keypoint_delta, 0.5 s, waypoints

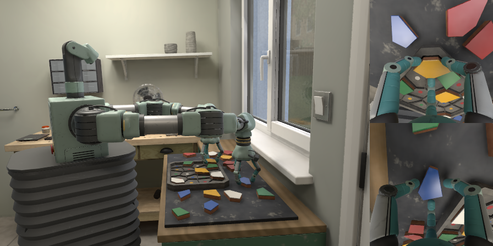R 233 422 1075, 0 100 0, -98 0 18, 56, tips 0 -36 147, 31 18 147, -31 18 147. L 114 401 1296, 0 100 0, 97 0 -24, 48, tips 0 32 146, 27 -16 146, -29 -17 146. Base. Camera 456, -1 16 99, 100 4 0

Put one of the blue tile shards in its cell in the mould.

R501501500475501505524501496t500510500i492496500m507496500 L500500500505499499496499501t500502500i502499500m498499500 B500500500
